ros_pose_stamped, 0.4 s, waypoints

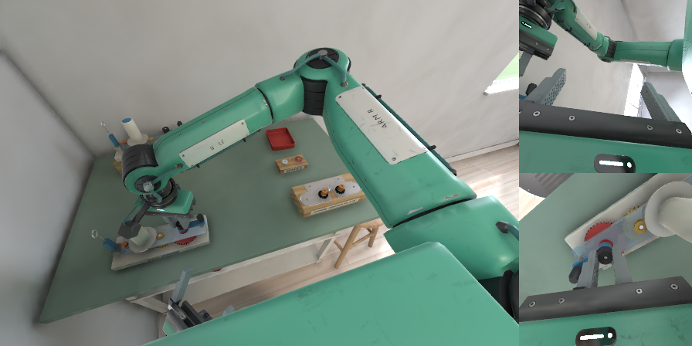R 423 105 77, 0 0 -100, 37 93 0, 21. L 239 55 97, 48 -52 70, -80 -59 11, 110. Base. Head -17 48. Camera 128 -23 548, 64 -19 -74, -29 -96 0
right_pose: {position: {x: 0.4231, y: 0.1054, z: 0.0768}, orientation: {x: 0.189, y: 0.982, z: 0.001, w: 0.000}}
right_gripper: {position: 0.0206}
left_pose: {position: {x: 0.2386, y: 0.0552, z: 0.0968}, orientation: {x: 0.363, y: -0.127, z: 0.815, w: 0.433}}
left_gripper: {position: 0.1100}
base: {forward: 0.0000, left: 0.0000, turn_left: 0.000}
head: {pan: -0.296, tilt: 0.838}

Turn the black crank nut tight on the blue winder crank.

right_pose: {position: {x: 0.4230, y: 0.1057, z: 0.0762}, orientation: {x: 0.379, y: 0.925, z: 0.003, w: 0.000}}
right_gripper: {position: 0.0130}
left_pose: {position: {x: 0.2387, y: 0.0557, z: 0.0968}, orientation: {x: 0.363, y: -0.128, z: 0.815, w: 0.433}}
base: {forward: 0.0000, left: 0.0005, turn_left: 0.000}
head: {pan: -0.293, tilt: 0.839}
